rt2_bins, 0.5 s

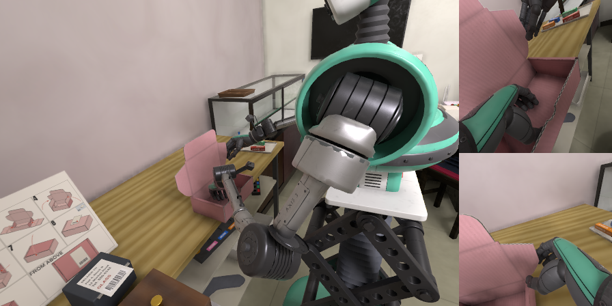R 520 -160 128, 36 68 -63, 89 -47 0, 33, tips 14 23 125, 21 71 125, 4 71 126, -13 71 122, -27 73 110. L 438 4 18, -5 -10 -99, -80 60 -2, 47, tips 14 -15 125, 21 -78 125, 4 -77 125, -13 -78 122, -27 -80 109. Base. Camera 12 623 563, 49 -77 -41, -86 -49 -10

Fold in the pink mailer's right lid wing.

0 94 141 128 132 125 121 166 128 128 128 128 128 128 128 128 128 128 128 128 128 128 128 128 128 127 128 128 128 136 128 127 128 128 128 128 128 128 128 128 128 128 128 128 128 128 128 128
